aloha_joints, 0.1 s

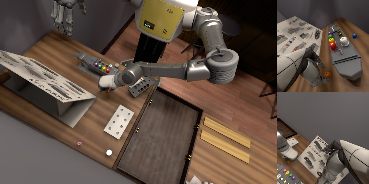R joints 90 81 -42 109 -91 98 -130, 514 -258 374, 0 0 -100, 100 0 0, 104, tips 9 -10 133, 25 112 135, 7 113 135, -11 113 131. L joints 101 34 -106 109 72 -24 35, 566 -116 44, 0 0 -100, -26 97 0, 19, tips 15 -26 134, 16 -75 135, 6 -47 80, -11 -43 71. Torso joints 654. Base. Camera 882 40 766, -46 1 -89, -34 92 19
[1.768, 0.591, -1.846, 1.911, 1.257, -0.412, 0.608, 0.18, 0.015, -0.026, 0.134, 0.016, -0.075, 0.135, 0.006, -0.047, 0.080, -0.011, -0.043, 0.071, 1.563, 1.407, -0.729, 1.907, -1.586, 1.716, -2.270, 1.00, 0.009, -0.010, 0.133, 0.025, 0.112, 0.135, 0.007, 0.113, 0.135, -0.011, 0.113, 0.131, 0.654, 0.000, 0.000, 0.000]

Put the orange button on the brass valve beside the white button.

[1.726, 0.582, -1.845, 1.900, 1.202, -0.416, 0.628, 0.18, 0.014, -0.026, 0.134, 0.016, -0.075, 0.135, 0.006, -0.047, 0.080, -0.011, -0.044, 0.071, 1.563, 1.407, -0.729, 1.907, -1.586, 1.716, -2.269, 1.00, 0.009, -0.010, 0.133, 0.025, 0.112, 0.135, 0.007, 0.113, 0.135, -0.011, 0.113, 0.131, 0.654, 0.000, 0.000, 0.000]
